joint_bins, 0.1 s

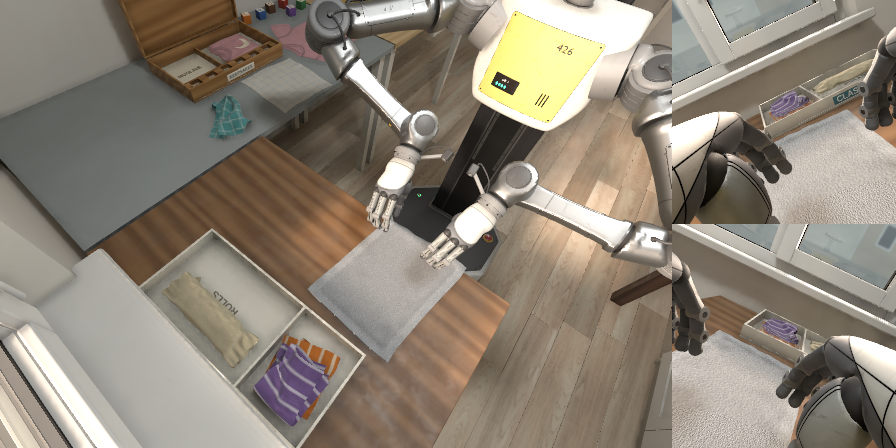R joints 77 52 -105 129 7 -71 126, 591 -65 88, 26 22 -94, 97 -1 26, 59, tips 12 13 134, 25 88 135, 7 88 135, -12 89 131. L joints 57 49 -82 128 8 -77 106, 591 65 88, 25 -23 -94, -97 0 -26, 59, tips 12 -13 134, 25 -88 135, 7 -89 136, -12 -89 131. Torso joints 680. Base. Camera 1079 105 774, -46 -32 -83, -64 77 6

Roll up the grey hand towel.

128 129 128 128 128 128 128 146 128 128 128 128 128 128 128 128 128 128 128 128 128 127 128 128 128 127 128 147 128 128 128 128 128 128 128 128 128 128 128 128 128 128 136 128
